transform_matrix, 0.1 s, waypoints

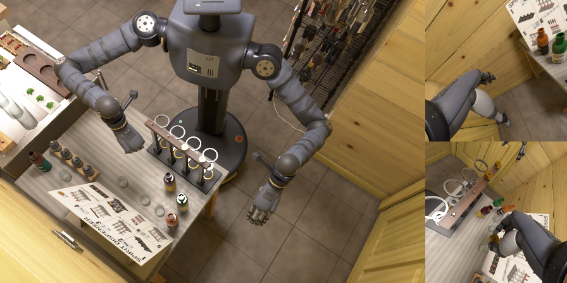R 457 -157 284, -1 -22 -98, 35 91 -21, 10, tips 15 28 124, 15 62 126, 6 45 63, -10 43 56, -22 42 51. L 520 340 242, 0 0 -100, -97 26 0, 96, tips 15 12 123, 21 -106 124, 4 -106 125, -13 -107 122, -28 -104 102. Base. Camera 885 224 1463, -41 -8 -91, -29 96 4
right matrix: -0.935 0.354 -0.013 0.457 0.347 0.911 -0.221 -0.157 -0.067 -0.211 -0.975 0.284; gripper: 0.010; thumb: 0.015 0.028 0.124; index: 0.015 0.062 0.126; middle: 0.006 0.045 0.063; ring: -0.010 0.043 0.056; little: -0.022 0.042 0.051
left matrix: -0.260 -0.966 0.001 0.520 -0.966 0.260 0.002 0.340 -0.002 0.000 -1.000 0.242; gripper: 0.096; thumb: 0.015 0.012 0.123; index: 0.021 -0.106 0.124; middle: 0.004 -0.106 0.125; ring: -0.013 -0.107 0.122; little: -0.028 -0.104 0.102
base: 0.000 0.000 0.000

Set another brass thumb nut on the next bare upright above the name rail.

right matrix: -0.974 0.224 -0.012 0.408 0.223 0.961 -0.161 -0.077 -0.024 -0.160 -0.987 0.309; gripper: 0.000; thumb: 0.016 0.038 0.122; index: 0.016 0.052 0.123; little: -0.021 0.041 0.051
left matrix: -0.260 -0.966 0.004 0.520 -0.966 0.260 -0.001 0.340 0.000 -0.004 -1.000 0.242
base: 0.001 0.000 -0.001
